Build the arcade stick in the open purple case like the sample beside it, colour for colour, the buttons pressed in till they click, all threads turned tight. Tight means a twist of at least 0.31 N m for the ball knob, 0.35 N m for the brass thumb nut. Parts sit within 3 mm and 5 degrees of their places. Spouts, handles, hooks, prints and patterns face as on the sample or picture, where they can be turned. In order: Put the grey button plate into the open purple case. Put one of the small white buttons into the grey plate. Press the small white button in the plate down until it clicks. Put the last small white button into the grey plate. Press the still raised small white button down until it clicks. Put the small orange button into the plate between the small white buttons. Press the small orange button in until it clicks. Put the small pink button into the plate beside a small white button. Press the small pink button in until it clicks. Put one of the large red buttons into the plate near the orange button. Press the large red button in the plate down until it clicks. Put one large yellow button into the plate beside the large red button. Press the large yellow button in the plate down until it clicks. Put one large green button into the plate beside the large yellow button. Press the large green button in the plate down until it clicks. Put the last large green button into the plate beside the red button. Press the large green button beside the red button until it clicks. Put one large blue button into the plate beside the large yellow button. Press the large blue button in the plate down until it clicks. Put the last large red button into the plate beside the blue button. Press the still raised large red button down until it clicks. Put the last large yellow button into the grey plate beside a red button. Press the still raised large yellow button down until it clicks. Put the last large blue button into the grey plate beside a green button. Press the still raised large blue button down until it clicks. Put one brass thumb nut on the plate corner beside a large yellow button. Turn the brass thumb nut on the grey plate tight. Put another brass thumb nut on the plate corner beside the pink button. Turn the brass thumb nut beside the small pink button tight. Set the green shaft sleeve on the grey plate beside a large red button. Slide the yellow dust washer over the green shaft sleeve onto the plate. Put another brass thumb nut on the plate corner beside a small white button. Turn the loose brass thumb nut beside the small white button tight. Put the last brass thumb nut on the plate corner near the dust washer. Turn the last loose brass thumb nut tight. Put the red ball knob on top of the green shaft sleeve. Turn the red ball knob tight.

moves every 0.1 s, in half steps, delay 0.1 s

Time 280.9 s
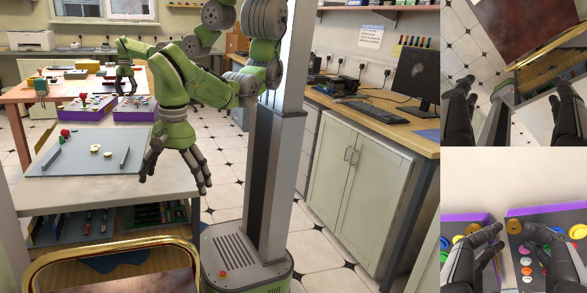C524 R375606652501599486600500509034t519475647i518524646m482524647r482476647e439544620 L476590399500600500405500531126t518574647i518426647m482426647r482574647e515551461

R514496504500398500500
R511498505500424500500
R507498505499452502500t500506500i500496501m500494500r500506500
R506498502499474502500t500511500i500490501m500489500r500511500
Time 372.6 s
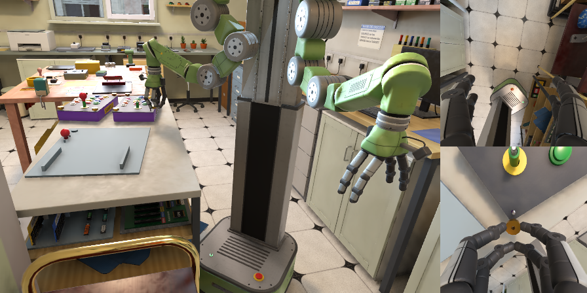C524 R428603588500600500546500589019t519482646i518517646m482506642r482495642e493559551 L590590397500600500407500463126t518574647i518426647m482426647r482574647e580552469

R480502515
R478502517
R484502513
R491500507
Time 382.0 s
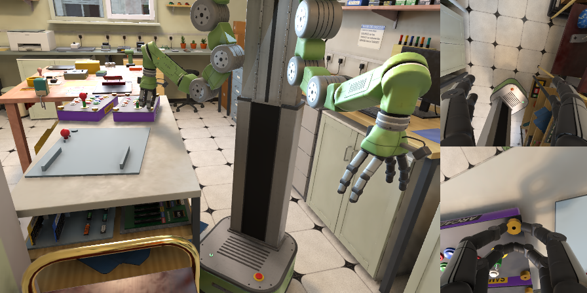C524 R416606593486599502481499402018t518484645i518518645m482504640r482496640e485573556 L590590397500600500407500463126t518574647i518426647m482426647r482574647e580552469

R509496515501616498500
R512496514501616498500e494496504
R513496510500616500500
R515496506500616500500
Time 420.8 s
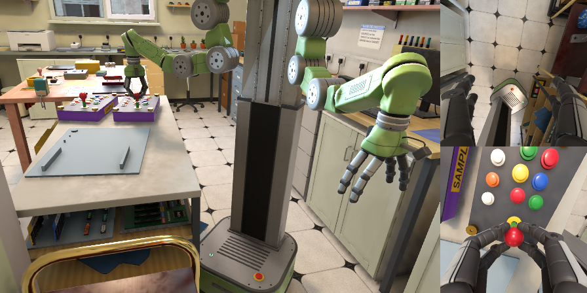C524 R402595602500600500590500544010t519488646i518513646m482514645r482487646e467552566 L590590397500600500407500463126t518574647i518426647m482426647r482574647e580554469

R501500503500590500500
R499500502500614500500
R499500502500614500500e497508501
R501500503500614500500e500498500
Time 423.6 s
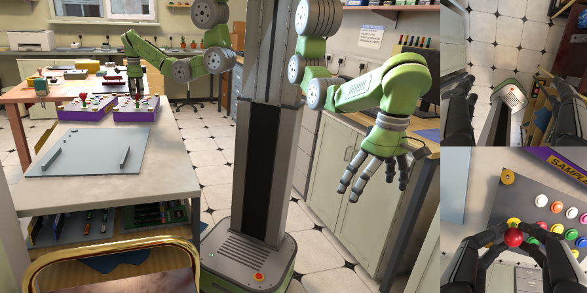C524 R402595602500600500456500590017t519483646i518516646m482518646r482483646e465557567 L590590397500600500407500463126t518574647i518426647m482426647r482574647e580553469

Rt499486501i500514501m500511501r500485501
Rt500491501i500509501r500491501
Rt500498501
R502500501500494500500
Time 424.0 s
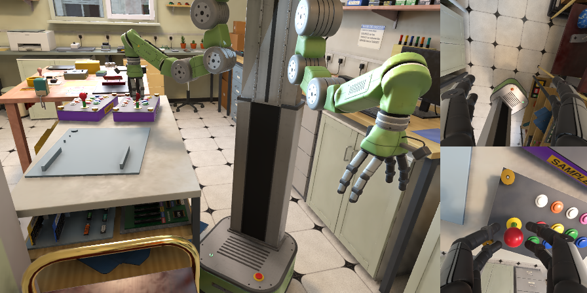C524 R402595602500600500456500590043t518470647i518529647m482528647r482470647e466557567 L590590397500600500407500463126t518574647i518426647m482426647r482574647e580553469

R501500503500474500500t500501500m500501500r500501500
R503500503500446500500
R502498505500416500500
R503498503500396500500
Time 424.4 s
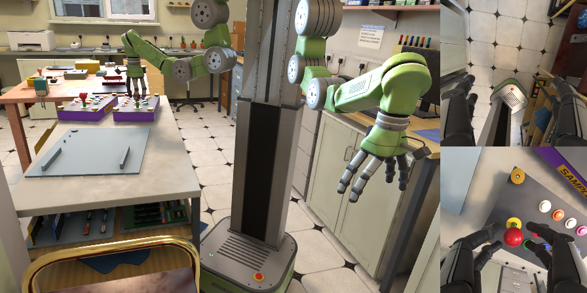C524 R402596603500600501434500575042t518471647i518529647m482529647r482471647e466556567 L590590397500600500407500463126t518574647i518426647m482426647r482574647e580553469

R502498505500386500500
R500498504503384499500
R498498506503384499500
R497500503502384501500
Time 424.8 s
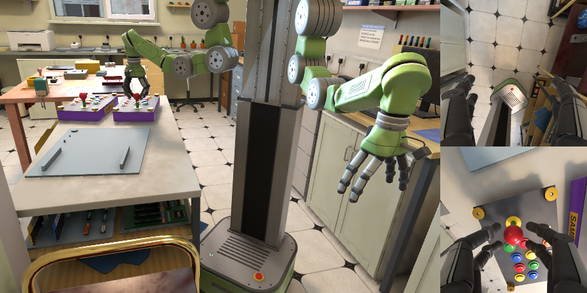C524 R402595603500600502400500505042t518471647i518529647m482529647r482471647e467553566 L590590397500600500407500463126t518574647i518426647m482426647r482574647e580553469

R496498505502386501500
R497498503502386501500e500496500
R496500500500386500500
R494500498499384502500e497506501 Le500498500
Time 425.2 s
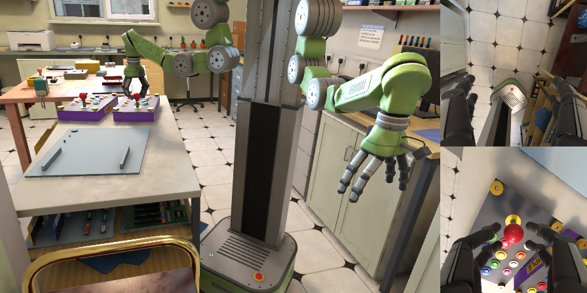C524 R401595603498600502428500430042t518471647i518529647m482529647r482471647e467550566 L590590397500600500407500463126t518574647i518426647m482426647r482574647e580553469

R495498496501384503500
R498498495501384503500
R499498493500384500500
R499498491499386502500
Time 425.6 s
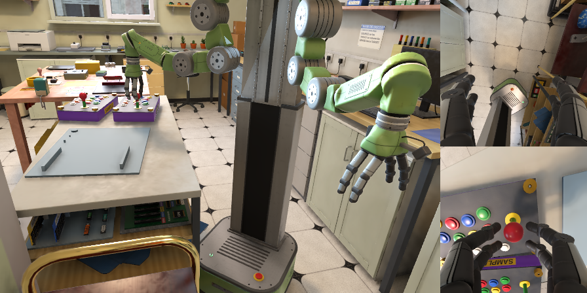C524 R400595602497600499512500401042t518471647i518529647m482529647r482471647e467549566 L590590397500600500407500463126t518574647i518426647m482426647r482574647e580553469

R501498492499384502500
R506498492499386502500
R508500492499386502500
R509500493499384502500
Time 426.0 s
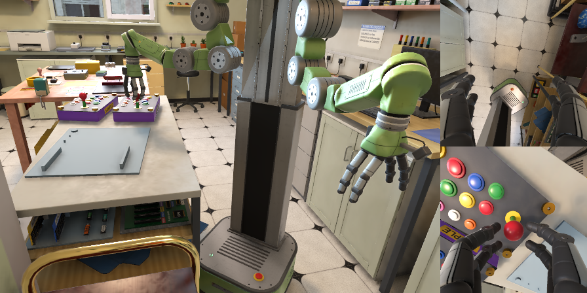C524 R400595600497600496575500433042t518471647i518529647m482529647r482471647e468546565 L590590397500600500407500463126t518574647i518426647m482426647r482574647e580553469

R511498494499384502500
R512498497498384499500
R513498499498386499500
R514500502498384499500
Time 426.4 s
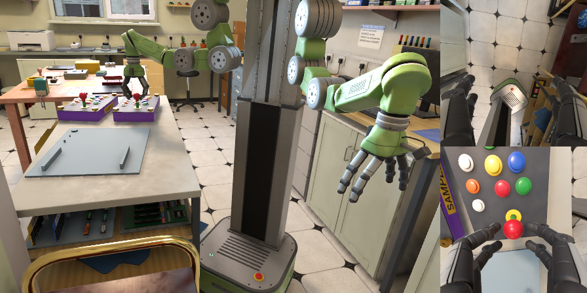C524 R402595599501600495600499509042t518471647i518529647m482529647r482471647e468545565 L590590397500600500407500463126t518574647i518426647m482426647r482574647e580553469

R515500504498384499500
R515498506498392499500
R512498507498416499500
R508500508500442500500t500505500i500496500m500496500r500504500
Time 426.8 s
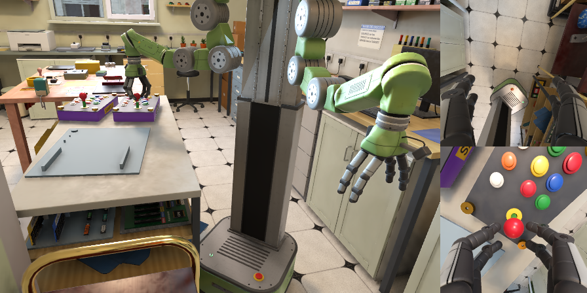C524 R405595599505600496565500576042t518471647i518529647m482529647r482471647e468545565 L590590397500600500407500463126t518574647i518426647m482426647r482574647e580553469

R504500506500466500500t500510500i500491500m500491500r500510500
R503498503500484500500t500503499i500497499m500497499r500504499
Rt500516494i500477492m500478492r500523492
Rt500531484i500458477m500459477r500541476
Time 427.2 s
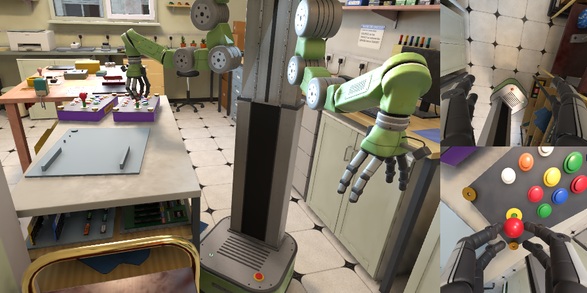C524 R406595600506600497547500589032t518476647i518524646m482523646r482478646e468545565 L590590397500600500407500463126t518574647i518426647m482426647r482574647e580553469

Rt500544471i500444456m500447458r500553457
Rm500462469r500538468
Rt500544471i500444455m500462470r500537470
hold
R503494503
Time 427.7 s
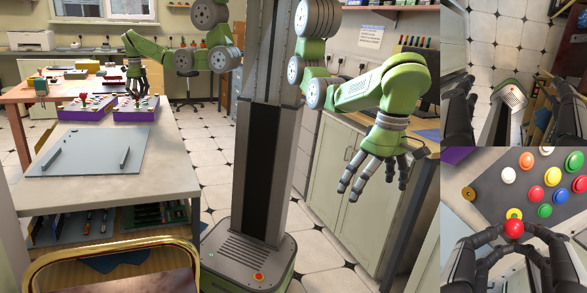C524 R406595600507600497547500588026t518479645i518522645m482504639r482495639e468546565 L590590397500600500407500463126t518574647i518426647m482426647r482574647e580553469

R503492503
Rm500463468r500538468
hold
hold
R499492497499546502500
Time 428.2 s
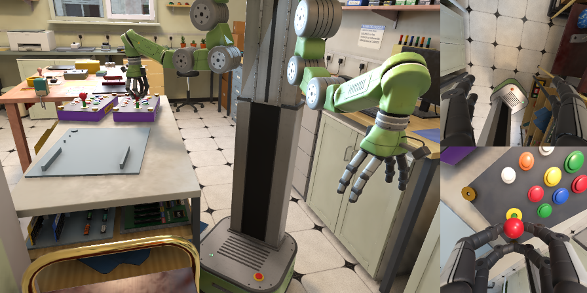C524 R406595600507600497547500588026t518479645i518522645m482504639r482495639e468546565 L590590397500600500407500463126t518574647i518426647m482426647r482574647e580553469

R494492493499594502500
R488492493502620501500
R487492494502622501500
R486492498501622503500
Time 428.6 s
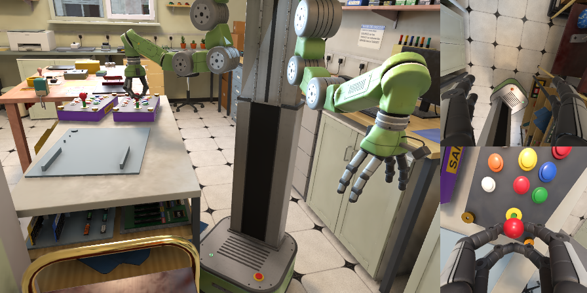C524 R404595598504600494590499544026t518479645i518522645m482504639r482495639e467549566 L590590397500600500407500463126t518574647i518426647m482426647r482574647e580553469

R484492502501622503500e497512503
R484492506502620501500e497498501
R485492509502620501500
R488492512502620501500
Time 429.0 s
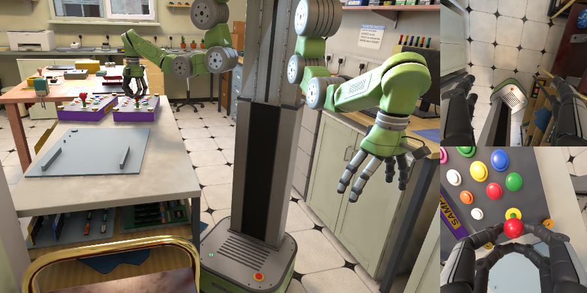C524 R400595598498600493592499461026t518480645i518522645m482504639r482495639e466553566 L590590397500600500407500463126t518574647i518426647m482426647r482574647e580553469

R489492515501620503500e494516504
R492492518502620501500
R496492520502620501500
R500492520500620500500e495512502
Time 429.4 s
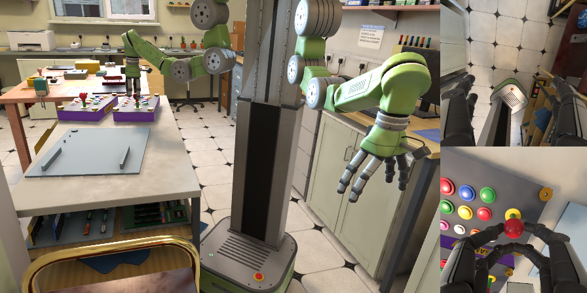C524 R398595601494600497531499405026t518480645i518522645m482504639r482495639e465557567 L590590397500600500407500463126t518574647i518426647m482426647r482574647e580553469

R502492520500620500500e497502501
R507492520500620500500e498498499
R510492517503620499500e498498499
R513494516501620498500e498494499
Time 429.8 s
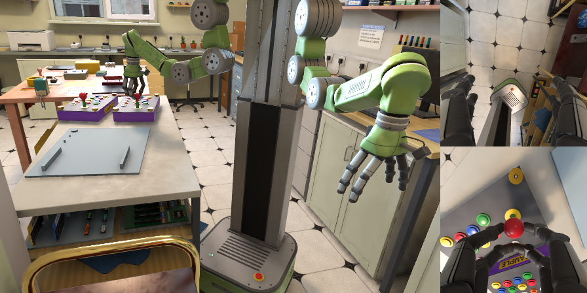C524 R398595605494600503449499414026t518480645i518522645m482504639r482495639e465559567 L590590397500600500407500463126t518574647i518426647m482426647r482574647e580553469

R514492513501620498500e498492499
R517492512500620500500e499488502
R518494508500620500500e503480499 Le500502500
R518492503500620500500
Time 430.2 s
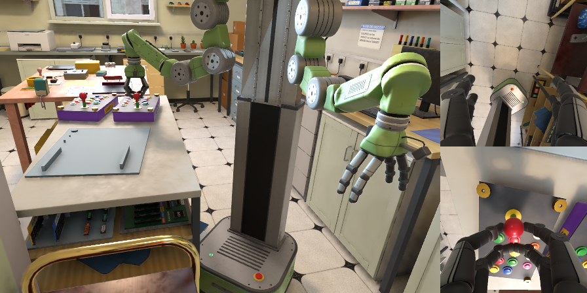C524 R402595607499600507400499492026t518479645i518522645m482504639r482495639e466558567 L590590397500600500407500463126t518574647i518426647m482426647r482574647e580553469

R517492501500620500500
R517494496500620500500
R516494494498618499500t500535482i500452470m500470478r500531478
R511492494498594499500t500513495i500481493m500488494r500512494
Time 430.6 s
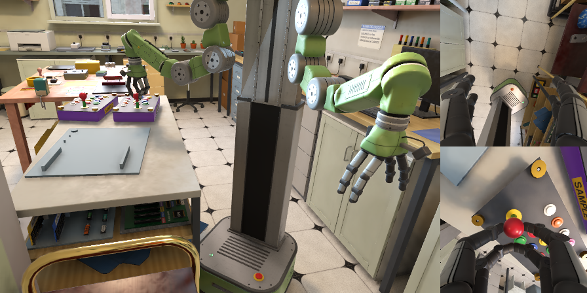C524 R405595606504600506421499561026t518479645i518522645m482504639r482495639e466559567 L590590397500600500407500463126t518574647i518426647m482426647r482574647e580553469

R508492497500566500500t500499500i500500501m500500501r500501500
R505494498500538500500i500501500m500501500r500499500
R504496500500522500500t500500499i500502499m500501499
R504498500497510501500t500500499i500502499m500501499r500499499
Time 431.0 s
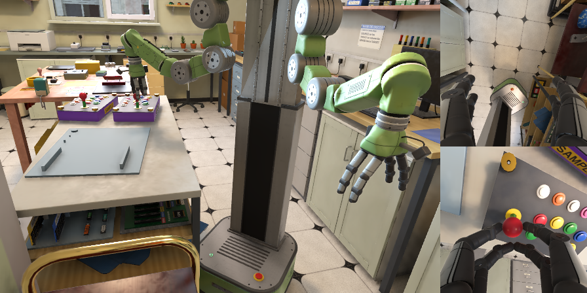C524 R406595604506600504454499589032t518475646i518523646m482507641r482493641e465558567 L590590397500600500407500463126t518574647i518426647m482426647r482574647e580553469

Rt500496499i500506500m500507501r500493501
Rt500494500i500506501m500516504r500484504
Rt500494501m500517505r500483505
Rt500498501i500501500m500515504r500486504
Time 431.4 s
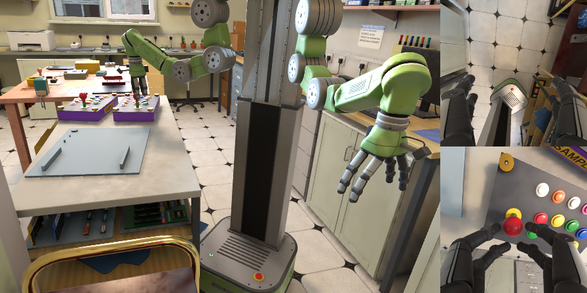C524 R406595604506600503456500590042t518471646i518528646m482516643r482484643e465558567 L590590397500600500407500463126t518574647i518426647m482426647r482574647e580553469

Rt500501501m500509503r500491503
R502502501i500500501
R502504501i500500501m500503501r500497501
Rt500501500
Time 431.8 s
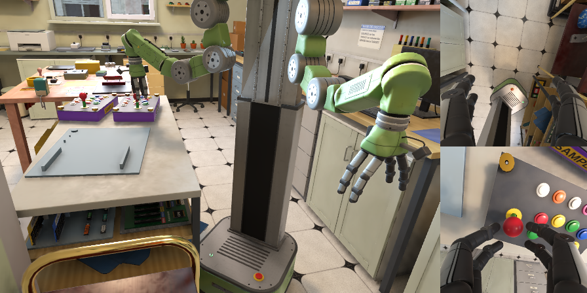C524 R406595604506600503456500590043t518470647i518529646m482527646r482472647e466558567 L590590397500600500407500463126t518574647i518426647m482426647r482574647e580553469

hold
Rr500499500
hold
R502498501500494500500
R500498504500472500500e503488497 Le500502500
R497500507500444500500
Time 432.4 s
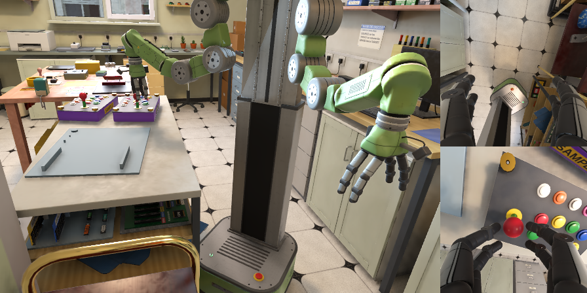C524 R406595604506600503453500588042t518471647i518529647m482529647r482471647e466558567 L590590397500600500407500463126t518574647i518426647m482426647r482574647e580553469

R493500510500416500500
R491500511500396500500
R486498512500388500500
R484498506500386500500
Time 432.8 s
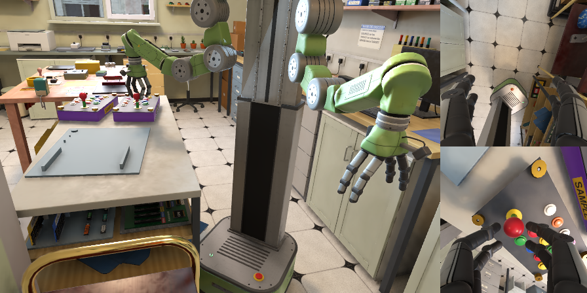C524 R404595606503600506410500544042t518471647i518529647m482529647r482471647e466556567 L590590397500600500407500463126t518574647i518426647m482426647r482574647e580554469

R483498504500384500500
R485500500500384500500
R486500496499386502500
R488498493499386502500
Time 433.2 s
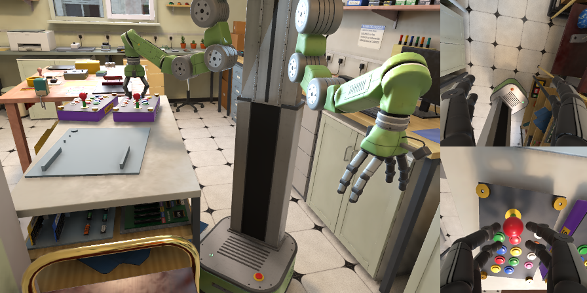C524 R400595606498600506407500464042t518471647i518529647m482529647r482471647e466554566 L590590397500600500407500463126t518574647i518426647m482426647r482574647e580554469

R489498491500386500500
R492498488500384500500
R495500487500384500500
R497498486499386502500e503496499
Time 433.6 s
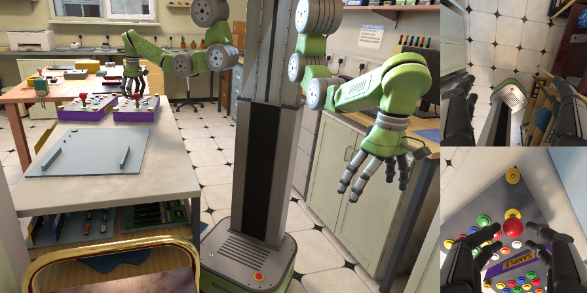C524 R398595604494600502462500407042t518471647i518529647m482529647r482471647e467551566 L590590397500600500407500463126t518574647i518426647m482426647r482574647e580554469

R500498485500384500500e501502498
R504498485500384500500e501502498
R506498485500384500500e501498498
R510500487500386500500e503498499
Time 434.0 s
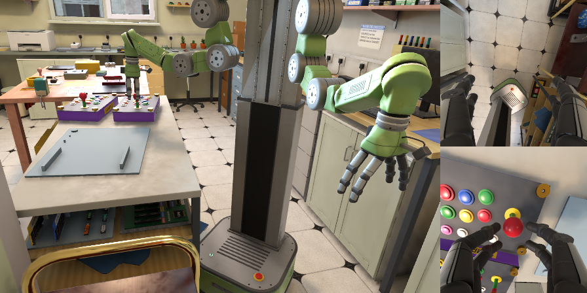C524 R398595600494600497542500409042t518471647i518529647m482529647r482471647e467550566 L590590397500600500407500463126t518574647i518426647m482426647r482574647e580554469

R513500490500384500500e503498499
R517500492500384500500e502498501
R517500496500384500500
R518498499500384500500e502496501
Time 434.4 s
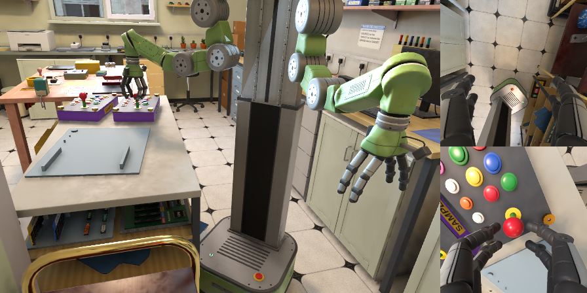C524 R401595598498600494595500468042t518471647i518529647m482529647r482471647e467550566 L590590397500600500407500463126t518574647i518426647m482426647r482574647e580554469

R519498502498384499500e500500500
R517498505500386500500e500502500
R516498509500384500500e500496500
R513500510500392500500e500498500
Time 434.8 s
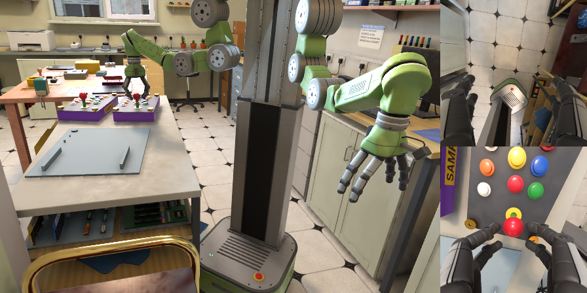C524 R404595598503600494588500548042t518471647i518529647m482529647r482471647e468549566 L590590397500600500407500463126t518574647i518426647m482426647r482574647e580554469

R511500511500416500500e500496500
R507500509500442500500t500504500i500495500m500496500r500504500
R504498506500468500500t500510500i500490500m500491500r500510500
R503500503500484500500t500503499i500496499m500496499r500504499
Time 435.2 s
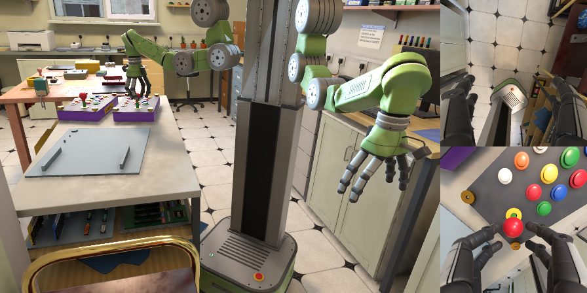C524 R406595600506600497550500587038t518473647i518527647m482527647r482473647e468548565 L590590397500600500407500463126t518574647i518426647m482426647r482574647e580554469

R502500501t500516495i500477492m500477492r500523492
Rt500531484i500457475m500459476r500541476
Rt500544472i500444455m500447458r500553458
Rm500462469r500538469
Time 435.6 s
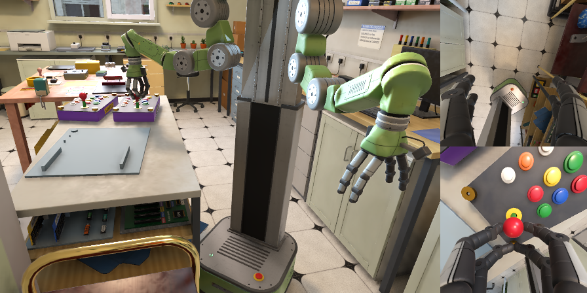C524 R406595600506600497547500588027t518478646i518522646m482505639r482495639e468548565 L590590397500600500407500463126t518574647i518426647m482426647r482574647e580554469

Rt500544471i500443453m500462469r500538469
Rt500543472m500463471
R501492503m500463470
hold
R503492503m500462468
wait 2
R497492497499548502500
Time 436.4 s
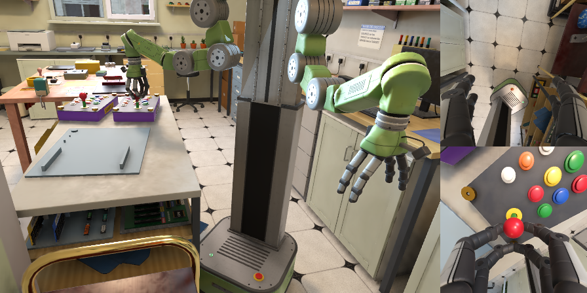C524 R406595600507600497547500588027t518479645i518521646m482504639r482495640e468548565 L590590397500600500407500463126t518574647i518426647m482426647r482574647e580554469

R492492492499594502500
R488492493500618500500
R487492494502620501500e495516502
R486492498502620501500e500506500
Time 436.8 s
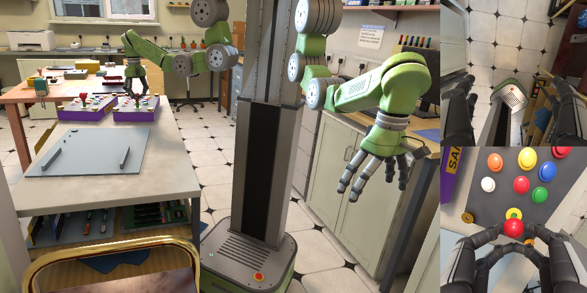C524 R404595598504600493590499544027t518479645i518522646m482504639r482495640e467551566 L590590397500600500407500463126t518574647i518426647m482426647r482574647e580554469

R485492500501620503500e500502500
R485492504501620503500e497506503
R485492509502620501500e495514502 Le500500500
R486492512500620500500
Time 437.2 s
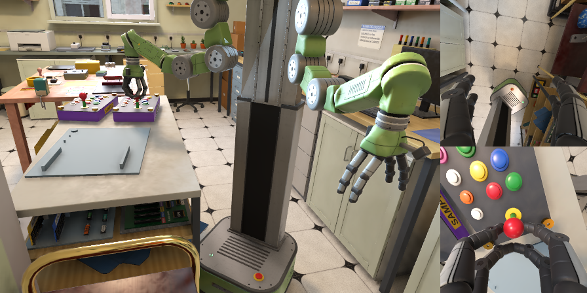C524 R400596598498600493592499461027t518479645i518522646m482504639r482495640e466553566 L590590397500600500407500463126t518574647i518426647m482426647r482574647e580554469

R489492515502620501500
R492492518502620501500e495514502
R496492520502620501500
R498492521502620501500
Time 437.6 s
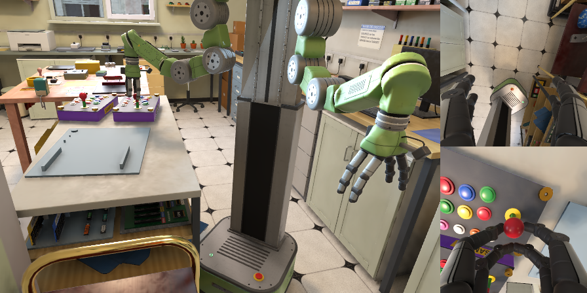C524 R398596601494600497531499405027t518479645i518522646m482504639r482495640e465558567 L590590397500600500407500463126t518574647i518426647m482426647r482574647e580554469

R502492520500620500500e495504502
R507492520500620500500e498494499
R509492519501620498500e498494499
R513492516501622498500e497496501
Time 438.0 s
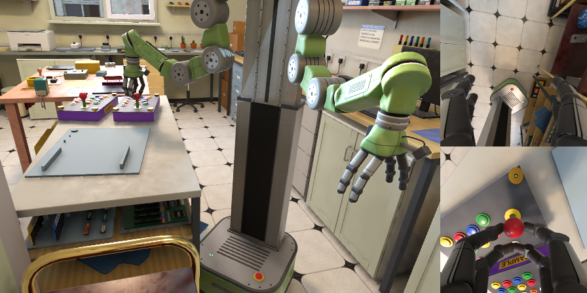C524 R399596605494600503440499420027t518479645i518522646m482504639r482495640e465560567 L590590397500600500407500463126t518574647i518426647m482426647r482574647e580553469

R515492515501620498500e499492502
R517492512500620500500e502486501
R518492508500622500500
R520492504500622500500
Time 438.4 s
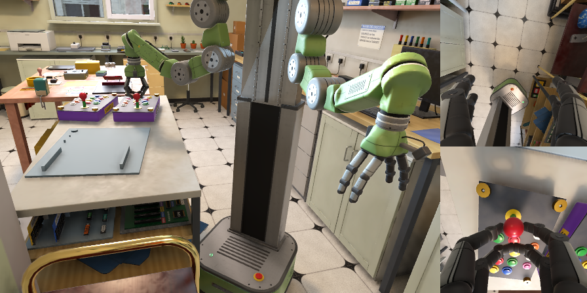C524 R401596607498600507402499481027t518479645i518522646m482504639r482495640e465559567 L590590397500600500407500463126t518574647i518426647m482426647r482574647e580553469

R518492499500620500500
R517492496500620500500
R516492494498616499500t501535482i499452469m500469478r500531478
R511492494498594499500t500513495i500481493m500488494r500512494
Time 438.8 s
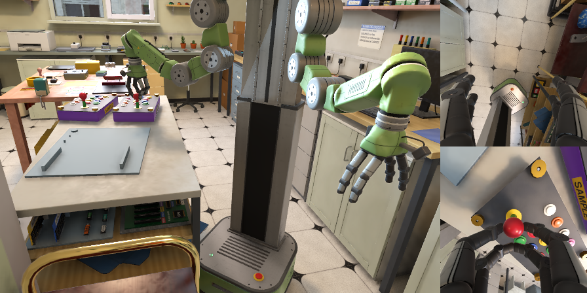C524 R405596606504600506421499561027t518479645i518521646m482504639r482495640e465561567 L590590397500600500407500463126t518574647i518426647m482426647r482574647e580553469

R508492497500566500500t500499500i500500501m500499500r500501500
R505494498500540500500i500501500m500501500r500499500
R504494500500522500500t500500499i500502499m500501499r500499499
R504498500497510501500t500500499i500502499m500501499r500499499
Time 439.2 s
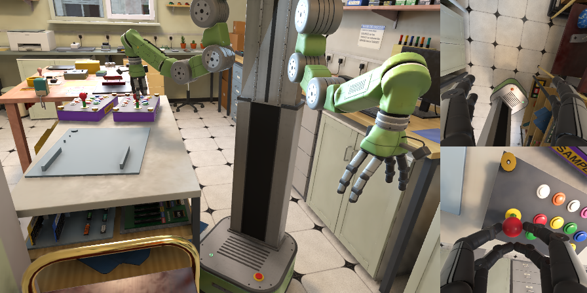C524 R406595605506600504455499589033t518474646i518523646m482507641r482493641e465558567 L590590397500600500407500463126t518574647i518426647m482426647r482574647e580553469

Rt500497499i500506500m500507501r500493501
Rt500494500m500516504r500485504
Rt500494501m500518505r500483505
Rt500498501m500515504r500485504
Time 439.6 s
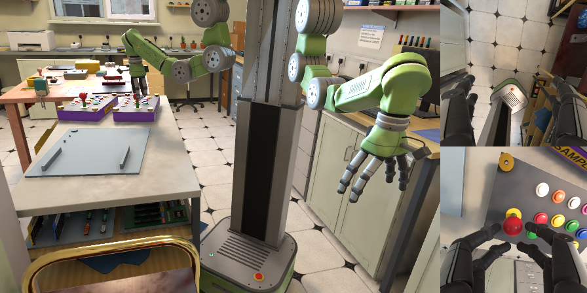C524 R406595604506600503456500590041t518471645i518528646m482516643r482484643e465558567 L590590397500600500407500463126t518574647i518426647m482426647r482574647e580553469

Rt500502501m500509503
R502500501r500495501
R502502501m500503501r500497501
hold
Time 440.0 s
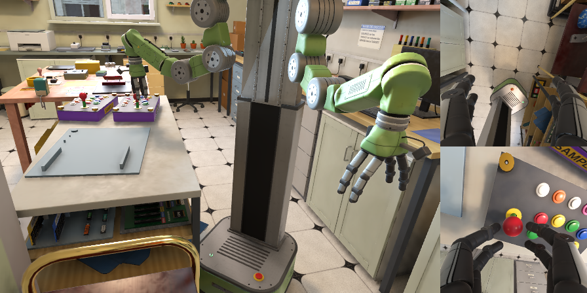C524 R406595604506600503456500590042t518471647i518529646m482528646r482473646e465558567 L590590397500600500407500463126t518574647i518426647m482426647r482574647e580553469

hold
hold
R500500504500478500500e503492497
R497500507500450500500
R493500510500420500500
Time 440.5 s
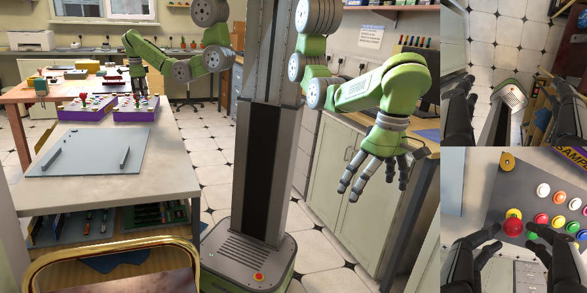C524 R406595605506600503451500587041t518471647i518529646m482529646r482471646e466558567 L590590397500600500407500463126t518574647i518426647m482426647r482574647e580553469

R491500511500398500500
R487498510500386500500
R484498506500384500500
R486500503500386500500
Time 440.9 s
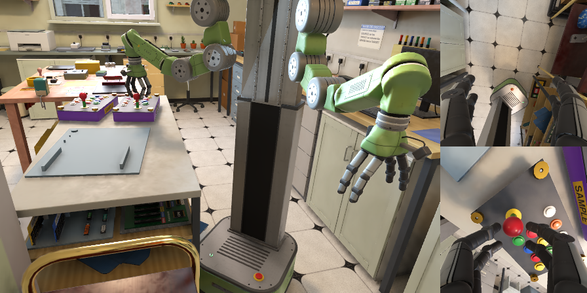C524 R404595607503600506408500538041t518471647i518529646m482529646r482471646e466556567 L590590397500600500407500463126t518574647i518426647m482426647r482574647e580553469

R485498500499386502500
R486500496500386500500
R485498494500386500500
R489500491500384500500
